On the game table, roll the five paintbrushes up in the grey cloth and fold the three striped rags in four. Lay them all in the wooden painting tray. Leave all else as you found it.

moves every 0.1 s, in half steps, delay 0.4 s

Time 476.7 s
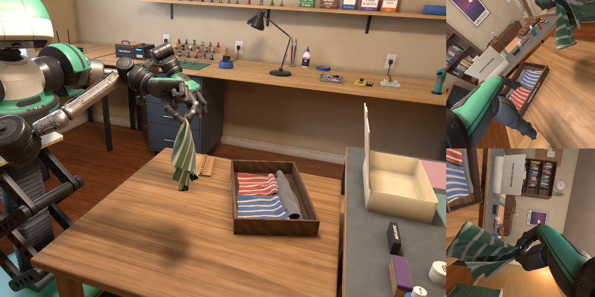C525 R479576457538548421593482533000t517541622i523557624m506556624r490543556l478542551e378587438 L477596527506600496414507551096t515512623i524396625m506394625r490460566l479461560e421585611

R491504508489496501500
hold
R498500501
R498500499500500500500
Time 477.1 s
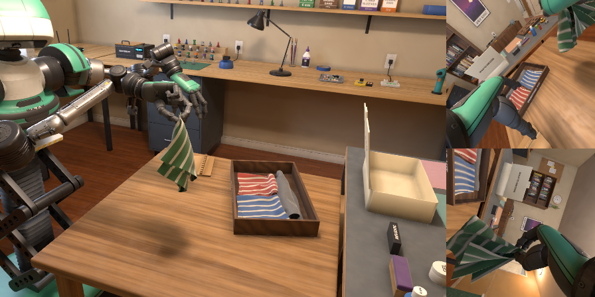C525 R476577460544535417590489543000t517541622i523557624m506556624r490543556l478542551e376589435 L477596527506600496414507551096t515512623i524396625m506394625r490460566l479461560e421585611

hold
hold
R500498500
hold
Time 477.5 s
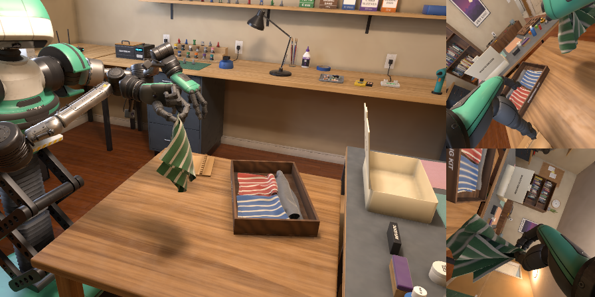C525 R475577461545531416589491545000t517541622i523557624m506556624r490543556l478542551e375590434 L477596527506600496414507551096t515512623i524396625m506394625r490460566l479461560e421585611

hold
hold
hold
hold
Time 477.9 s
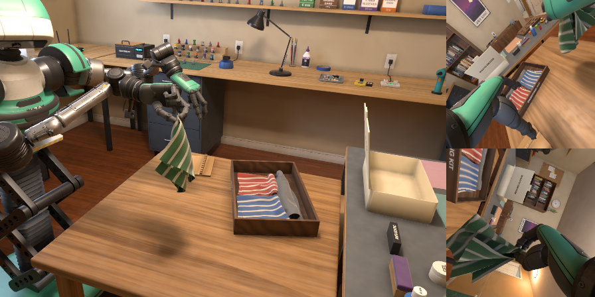C525 R475577461545531416589491545000t517541622i523557624m506556624r490543556l478542551e375590434 L477596527506600496414507551096t515512623i524396625m506394625r490460566l479461560e421585611

hold
hold
hold
hold
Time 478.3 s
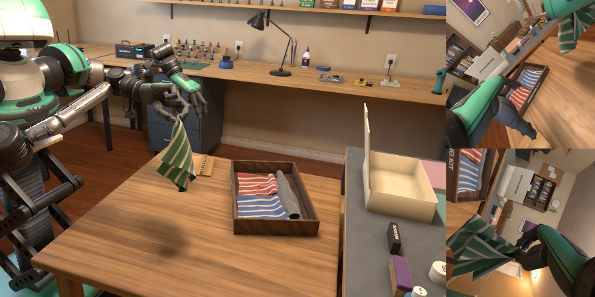C525 R475577461545531416589491545000t517541622i523557624m506556624r490543556l478542551e375590434 L477596527506600496414507551096t515512623i524396625m506394625r490460566l479461560e421585611

hold
hold
hold
hold
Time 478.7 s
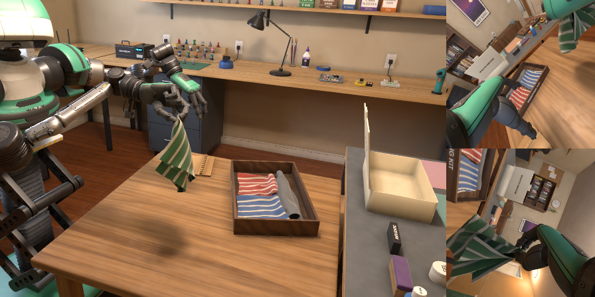C525 R475577461545531416589491545000t517541622i523557624m506556624r490543556l478542551e375590434 L477596527506600496414507551096t515512623i524396625m506394625r490460566l479461560e421585611

hold
hold
hold
hold
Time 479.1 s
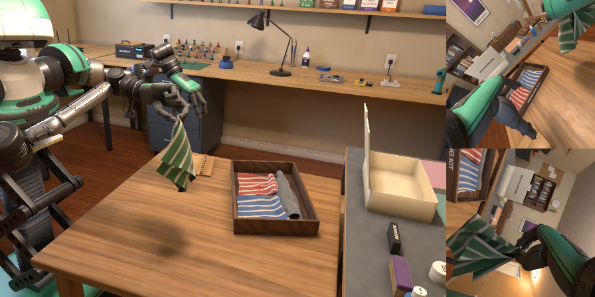C525 R475577461545531416589491545000t517541622i523557624m506556624r490543556l478542551e375590434 L477596527506600496414507551096t515512623i524396625m506394625r490460566l479461560e421585611

hold
R500460500e506476500
R500420500e513454504
R498390501e516442511
